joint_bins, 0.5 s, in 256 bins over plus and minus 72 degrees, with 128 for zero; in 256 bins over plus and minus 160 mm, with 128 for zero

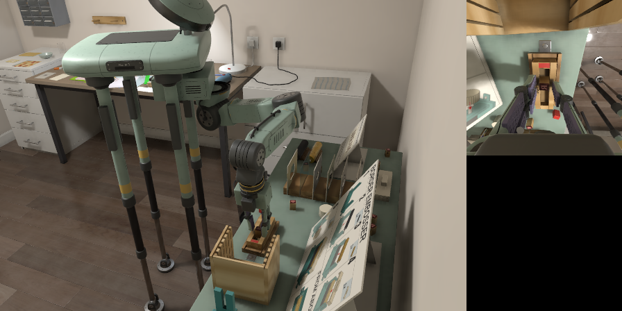R joints 34 107 89 80 -105 -102 -5, 389 -533 63, 8 12 -99, -94 34 -4, 30. Torso joints 552. Base. Camera 405 -1345 760, -8 86 -50, 100 5 -6

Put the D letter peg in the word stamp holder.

125 131 124 130 127 126 141 76 128 128 128 128
